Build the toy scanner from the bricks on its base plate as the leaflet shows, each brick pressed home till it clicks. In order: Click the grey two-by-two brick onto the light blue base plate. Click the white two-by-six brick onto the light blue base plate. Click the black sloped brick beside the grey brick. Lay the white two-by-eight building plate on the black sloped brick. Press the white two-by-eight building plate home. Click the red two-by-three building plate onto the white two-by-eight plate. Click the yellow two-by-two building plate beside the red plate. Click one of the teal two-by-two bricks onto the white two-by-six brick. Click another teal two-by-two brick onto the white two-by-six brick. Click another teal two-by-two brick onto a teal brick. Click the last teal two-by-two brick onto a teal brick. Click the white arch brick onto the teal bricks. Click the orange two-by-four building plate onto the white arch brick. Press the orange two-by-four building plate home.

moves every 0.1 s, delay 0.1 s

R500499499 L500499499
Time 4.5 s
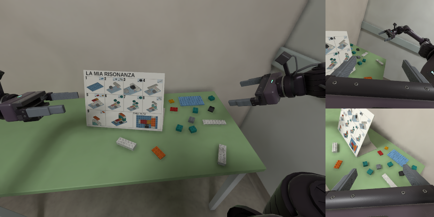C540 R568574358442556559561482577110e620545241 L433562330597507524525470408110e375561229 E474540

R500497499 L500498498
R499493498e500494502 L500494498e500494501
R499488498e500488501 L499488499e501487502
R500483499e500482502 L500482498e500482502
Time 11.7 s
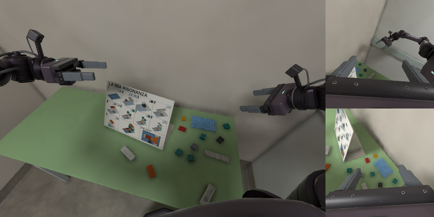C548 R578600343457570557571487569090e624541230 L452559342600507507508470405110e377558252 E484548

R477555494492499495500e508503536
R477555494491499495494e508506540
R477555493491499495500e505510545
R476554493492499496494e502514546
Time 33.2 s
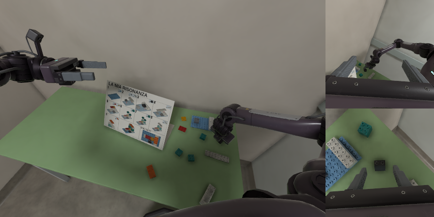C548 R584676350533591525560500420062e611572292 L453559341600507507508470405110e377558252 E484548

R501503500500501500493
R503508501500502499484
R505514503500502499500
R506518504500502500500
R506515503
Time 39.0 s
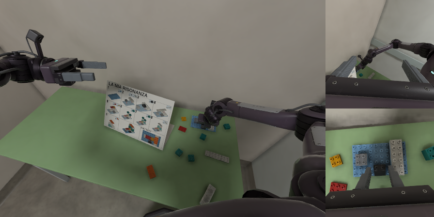C548 R566673375509590542598500481040e608571296 L453559341600507507508470405110e377558251 E484548

R506482468499473500516
R506491465499470500500
R506494464499470500511
R506496464499470500500
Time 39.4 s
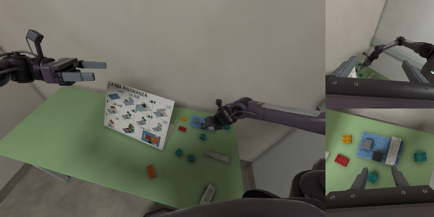C548 R568665362492591541598499521060e618562283 L453559341600507507508470405110e377558252 E484548

R506497464499470500500
R507498463499470500500
R507500462499470500500
R507503462499469500500
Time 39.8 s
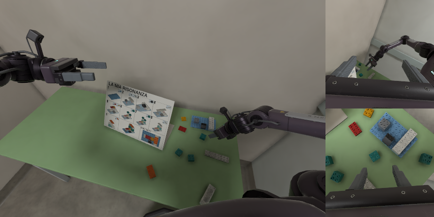C548 R571665346476592532578499562060e623555273 L452559341600507507508470405110e377558252 E484548

R506506463500470500503
R503516467500472500500
R501526471499476500500
R498527483499485500500
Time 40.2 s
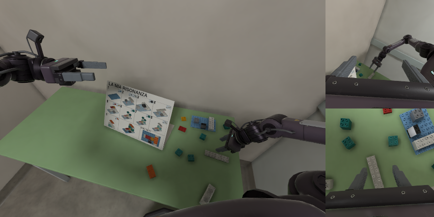C548 R573670331465592518544500590063e624554271 L452559342600507507508470405110e377558252 E484548

R496521495
R497511499
hold
hold
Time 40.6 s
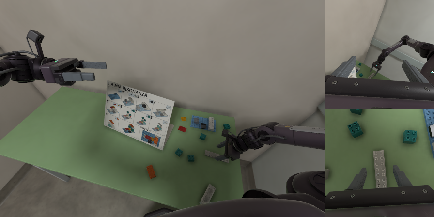C548 R572678329463592514536500593063e623557274 L453559342600507507508470405110e377558252 E484548

hold
R498504499500499500493
R495509500500499500483
R493514501500499499500
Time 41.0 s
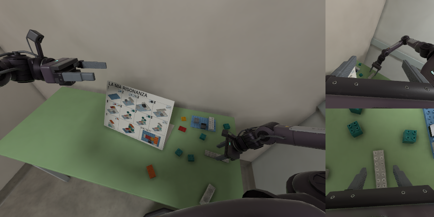C548 R572679329463592514536500593063e622559276 L452559342600507507508470405110e377558252 E484548

R492518502
R492515501501499500500
R495510500
R498505500500500500500
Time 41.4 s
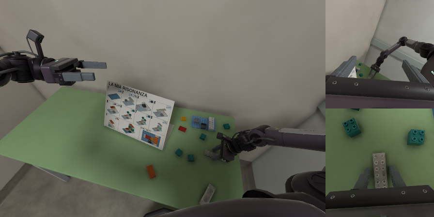C548 R569686329463592514535500594046e620563279 L453559342600507507508470405110e377558252 E484548

R499501499500500500460
R499499499500500500460
R500499499500500500468
hold
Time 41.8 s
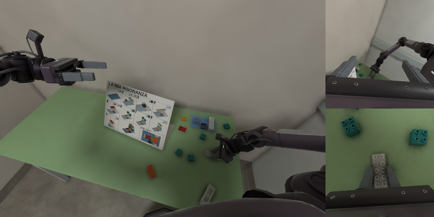C548 R568687330463592513535500594031e620564280 L452559342600507507508470405110e377558252 E484548

R500498499
R500492499
R499484502
R497477514
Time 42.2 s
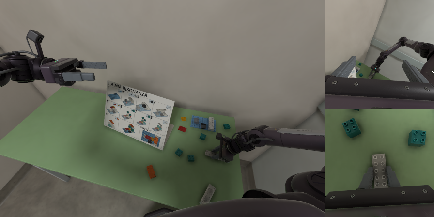C548 R568684330463592514535500594031e620562278 L452559342600507507508470405110e377558252 E484548

R496475528500498500500
R494481542500497500500e490506520
R493490551500497500500e482512532
R492493556500497499500
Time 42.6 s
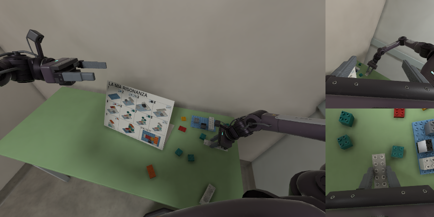C548 R566676348462592512531500595031e617564286 L452559342600507507508470405110e377558252 E484548

R492494555500497499500
R492493555
R493493553500498500500
R493496550500497500500
